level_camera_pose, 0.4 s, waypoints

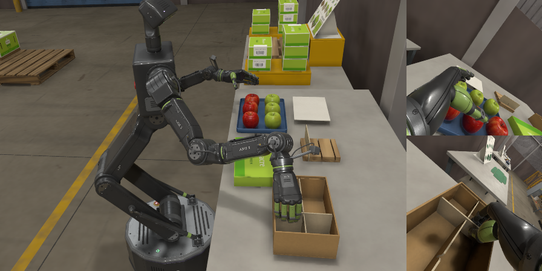R 225 776 841, 6 100 -6, 3 -6 -100, 0, tips 16 40 124, 22 54 125, 4 52 124, -13 49 121, -27 51 109. L 173 698 1702, 41 22 -88, -91 18 -38, 96, tips 15 12 123, 21 -106 124, 4 -106 125, -13 -107 122, -28 -104 102. Base. Camera 1693, -3 50 87, 100 5 0
R556694460506600494503494400000t500500500i500500500m500500500r500500500l500500500 L543675676541522412409518462096t500500500i500500500m500500500r500500500l500500500 B500500500

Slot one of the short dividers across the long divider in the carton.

R556695460505600493502493400006t500495500i500504500m500505500r500504500l500505500
